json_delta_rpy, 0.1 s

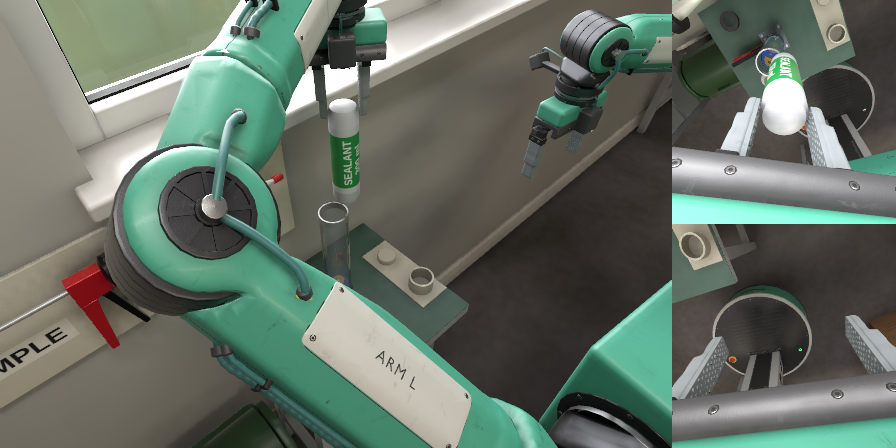R 431 -211 341, 0 1 -100, 0 -100 -1, 110. L 561 144 516, 0 -1 -100, -49 -87 0, 44. Base. Camera 98 443 844, 60 -36 -71, -55 -83 -5

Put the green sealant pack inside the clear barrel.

{"right": {"position": {"x": 0.1, "y": 0.6, "z": 0.1}}, "left": {"position": {"x": 2.2, "y": 6.9, "z": -3.5}, "rotation": {"roll": 0.0, "pitch": 0.0, "yaw": 1.3}, "grip": 0.37}}
